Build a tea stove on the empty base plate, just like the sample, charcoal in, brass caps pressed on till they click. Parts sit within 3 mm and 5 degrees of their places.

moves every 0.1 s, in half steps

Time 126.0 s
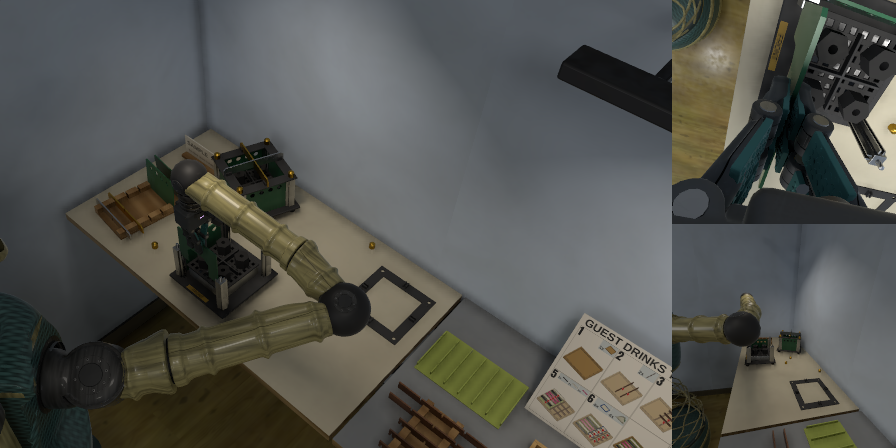C546 R438835544501600500564499577002e530797469

R499558499
R500564500
R499564499
R499564499
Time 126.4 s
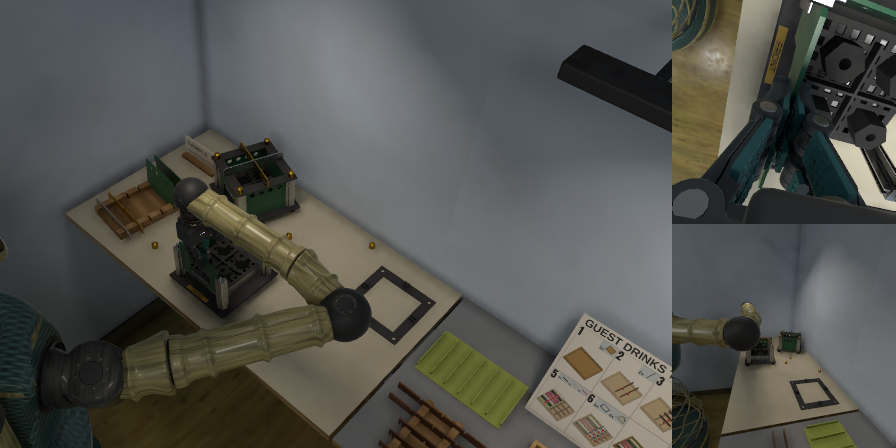C546 R438850544501600500564499577002e531800468

R499560499501500499500e506520494
R499542499e504520499
R499520499e503508497
R499506499e501502499
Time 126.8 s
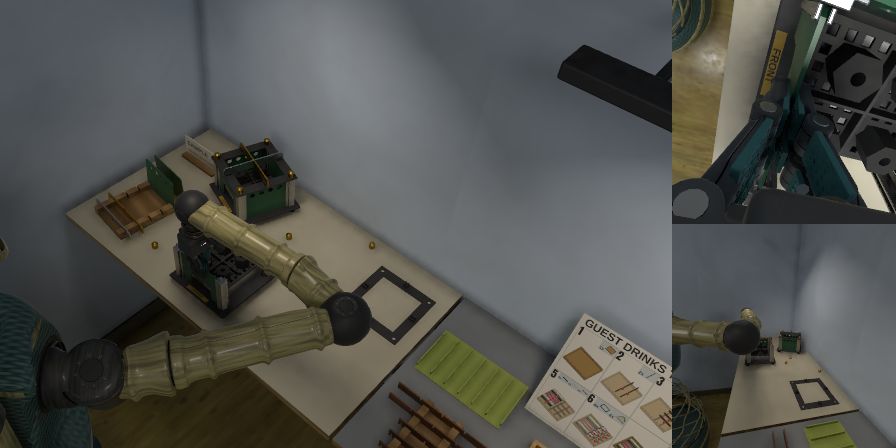C546 R438858544501600501564499577002e531803467

Re501502499
hold
hold
R499502499500500500510
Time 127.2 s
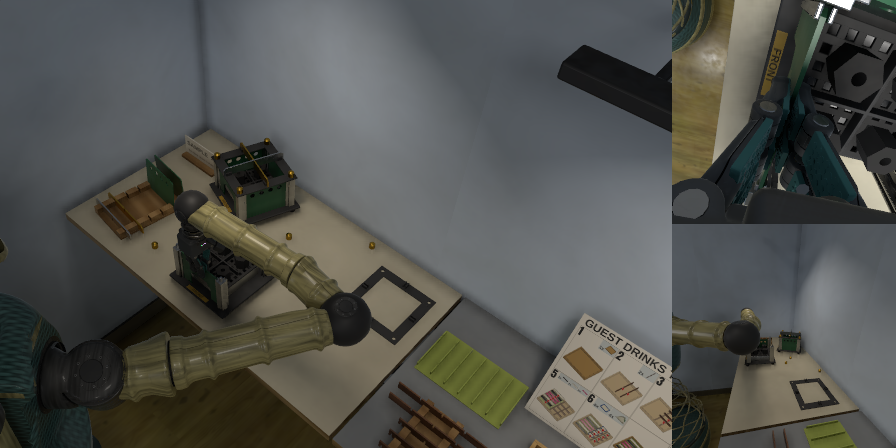C546 R438858544501600501564499577002e531804467

R499502499500500500508
hold
hold
R499494501
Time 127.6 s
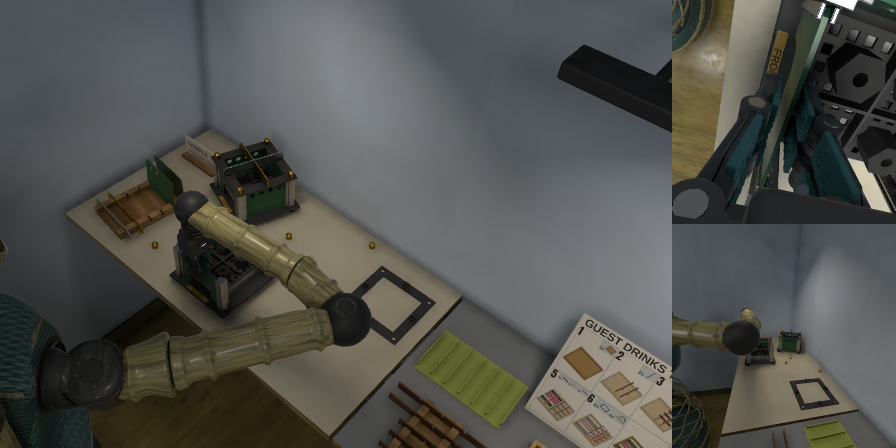C546 R438859544501600500564499577014e531804467

R499472501
R497448503500500500518
R489430520500502500500
R481426543
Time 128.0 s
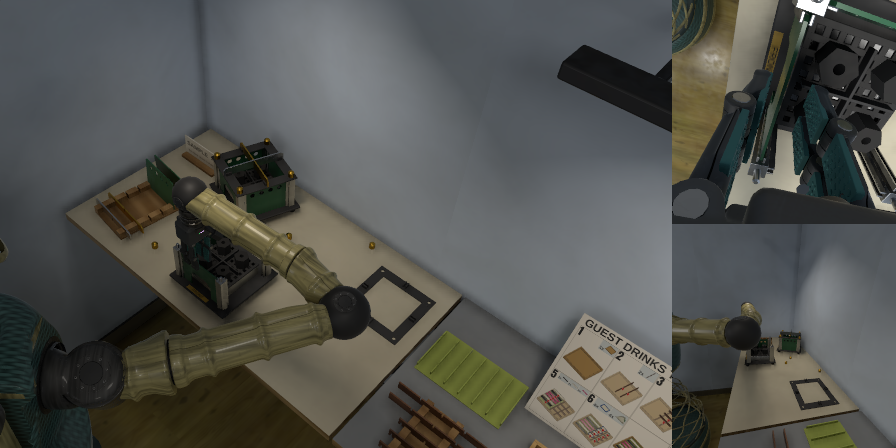C546 R437846547501600501565499576032e531800469

R470444571499502501500e470464574
R465466591499504501500
R462484600499504501500
R459490600499504501500
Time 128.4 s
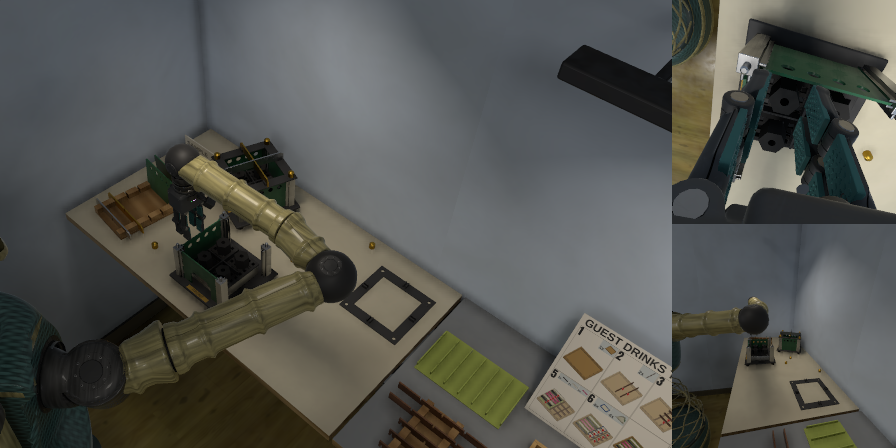C546 R430840564500600499567500575032e523792487

R458492601499504501500e449474587
R456496603499504501500e446478584
R458500601501504501500e445482580
R458500601501504501500e442484577
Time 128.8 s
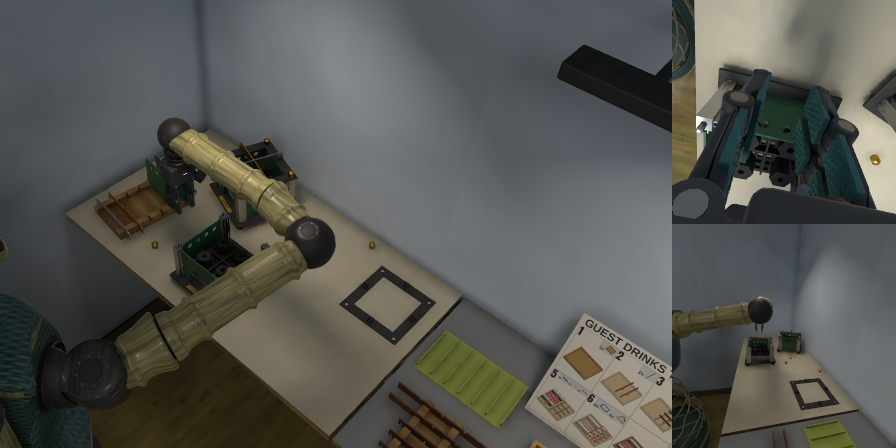C546 R419839589499600497569503572032e510786506

R459502602501504501500e440492576
R459502602501504501500e437494573
R461504601501504501500e433496572
R461506601501504501500e430498569
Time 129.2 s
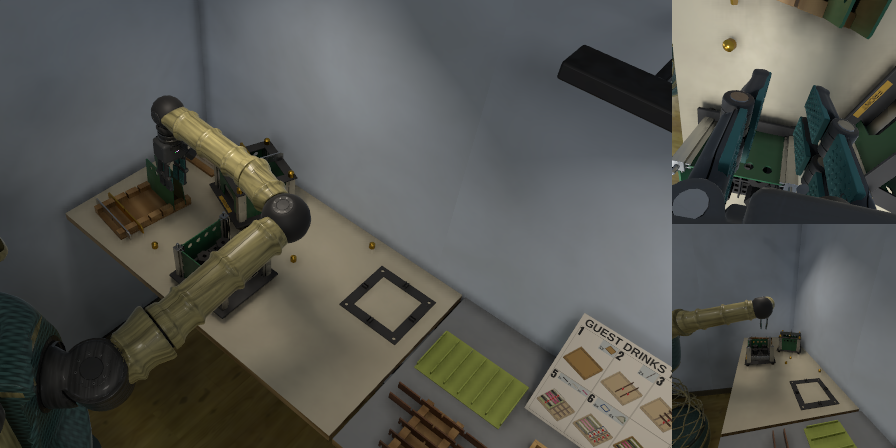C546 R410839612497600496571505570032e496784523

R460508601501504501500e426500568
R462510597500504500500e426502562
R471516573e441508549
R482518547503502500500
